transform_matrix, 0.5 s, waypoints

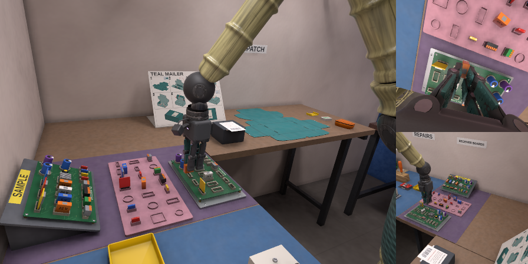R 636 -291 85, 1 0 -100, 47 -88 1, 11. Base. Camera 651 370 448, -3 -93 -37, -100 1 6
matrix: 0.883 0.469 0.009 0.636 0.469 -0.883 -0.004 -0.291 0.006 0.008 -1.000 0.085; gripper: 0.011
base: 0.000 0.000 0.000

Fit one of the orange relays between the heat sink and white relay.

matrix: 0.908 0.419 0.007 0.588 0.419 -0.908 -0.003 -0.348 0.005 0.006 -1.000 0.071; gripper: 0.000
